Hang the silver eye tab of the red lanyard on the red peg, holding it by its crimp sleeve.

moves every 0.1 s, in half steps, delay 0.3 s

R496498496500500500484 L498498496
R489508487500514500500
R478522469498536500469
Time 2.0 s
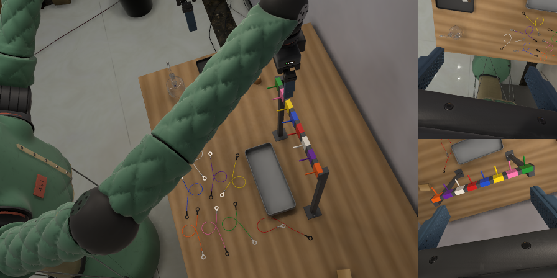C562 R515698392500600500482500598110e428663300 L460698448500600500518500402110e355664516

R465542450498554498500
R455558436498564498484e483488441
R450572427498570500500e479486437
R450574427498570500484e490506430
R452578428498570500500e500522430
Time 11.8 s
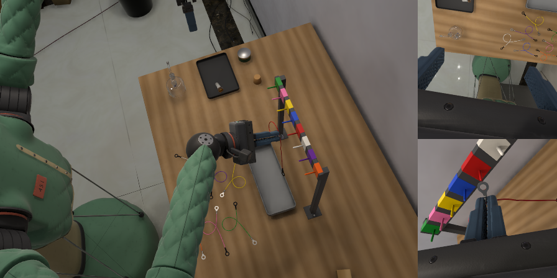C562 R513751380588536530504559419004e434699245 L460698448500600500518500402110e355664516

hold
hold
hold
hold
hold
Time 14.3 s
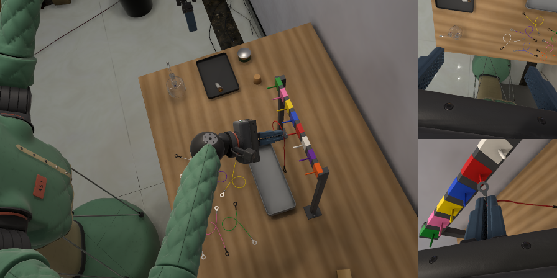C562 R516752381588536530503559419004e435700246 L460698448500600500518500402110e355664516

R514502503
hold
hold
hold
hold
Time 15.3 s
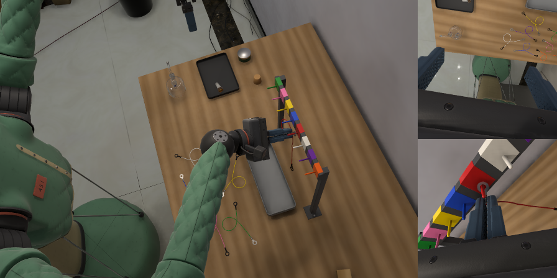C562 R522753383588536530504559419004e437700249 L460698448500600500518500402110e355664516

hold
hold
hold
hold
hold
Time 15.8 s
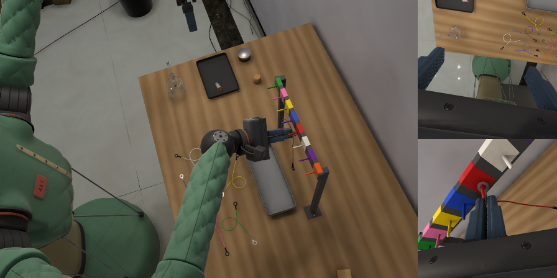C562 R522753383588536530504559419004e437700249 L460698448500600500518500402110e355664516

hold
hold
hold
hold
hold
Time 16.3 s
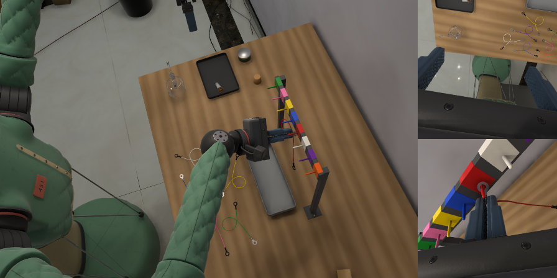C562 R522753383588536530504559419004e437700249 L460698448500600500518500402110e355664516

hold
hold
R498498500500500500513
hold
R498496498
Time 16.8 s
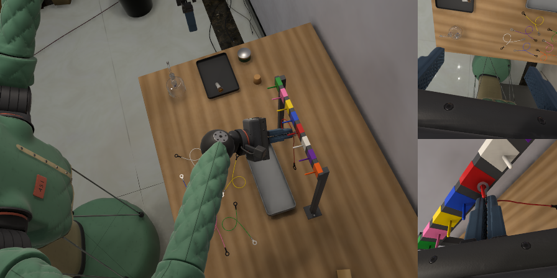C562 R522753383588536530504559419004e437700249 L460698448500600500518500402110e355664516

hold
hold
R490494499
R480490497
R453482488e491492490
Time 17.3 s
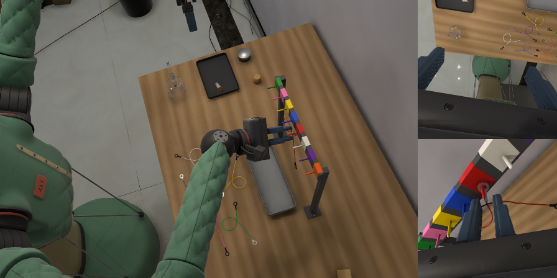C562 R522753383588536530504559419017e437700249 L460698448500600500518500402110e355664516

R429476480500500500514e483486477
R423474476e481488473
R435476477e485494477
R461488486e493500490
hold
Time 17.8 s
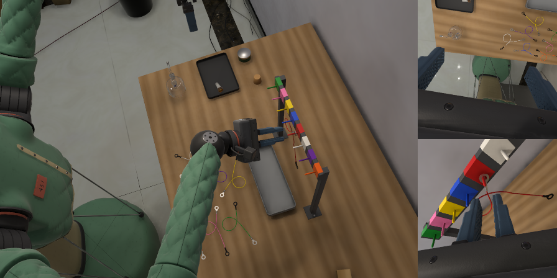C562 R511750380588536530504559419030e433697244 L460698448500600500518500402110e355664516

hold
R500496500
L496496498
hold
hold
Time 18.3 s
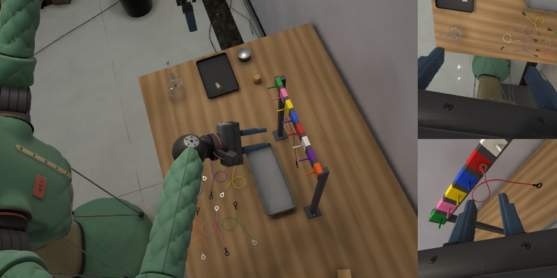C562 R505748378588536530504559419031e431696242 L460698448500600500518500402110e355664516

R498498498
hold
hold
hold
hold
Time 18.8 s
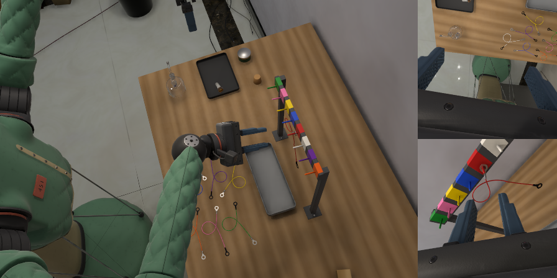C562 R505748378588536530503559419031e431696241 L460698447500600500518500402110e355664516

hold
hold
hold
hold
hold
